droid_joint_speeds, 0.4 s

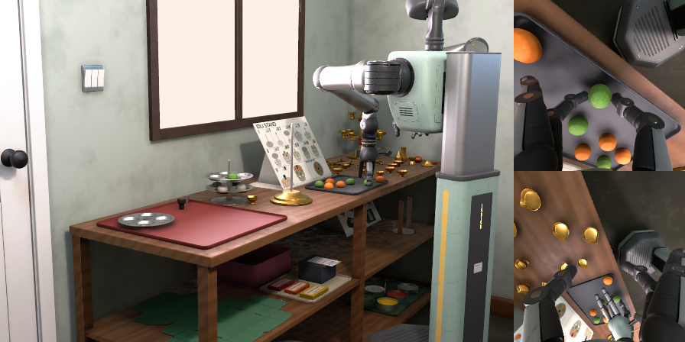R joints 127 59 -132 107 -75 15 -47, 489 -384 199, -1 0 -100, -100 0 1, 69, tips 0 -44 145, 23 101 131, 0 43 147, -23 101 131. L joints 90 -6 -114 88 -65 1 145, 429 -92 28, -1 -1 -100, -77 64 0, 32, tips 0 27 145, 23 -93 137, 0 -23 147, -23 -95 135. Torso joints 732. Base. Camera -1413 1855 532, 79 -59 -17, -60 -80 0

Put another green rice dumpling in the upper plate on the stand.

[0.01, -0.01, 0.01, 0.00, -0.02, 0.01, 0.00, 0.45, 0.000, 0.000, 0.000, 0.000, 0.000, 0.000, 0.000, 0.000, 0.000, 0.000, 0.000, 0.000, 0.21, 0.45, 0.14, 0.44, -0.14, 0.04, 0.19, 0.87, 0.000, 0.000, 0.000, 0.000, 0.002, 0.003, 0.000, 0.000, 0.000, 0.000, 0.013, 0.006, -0.008, 0.000, 0.000, 0.000]
